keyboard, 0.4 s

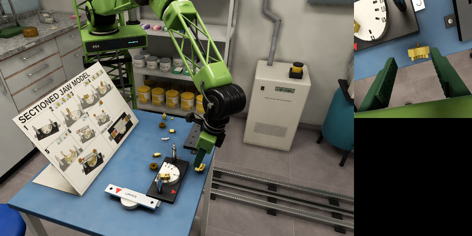R 71 589 612, -23 97 10, 36 -2 93, 57. Base. Camera 1513, 0 57 82, 100 1 0

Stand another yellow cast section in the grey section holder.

> d11 f12 w6 i2 e1 j9
